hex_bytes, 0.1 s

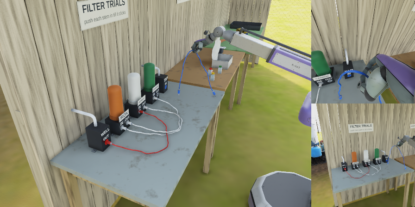R 266 503 1648, -48 85 -23, -43 0 90, 0, tips 19 39 103, 19 54 103, 7 32 70, -8 29 65, -17 31 57. Base. Camera 837, 0 48 88, 100 1 0

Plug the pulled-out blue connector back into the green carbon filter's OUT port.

800800800800800800FFF800800800800800800800800800800800800800800800800800800
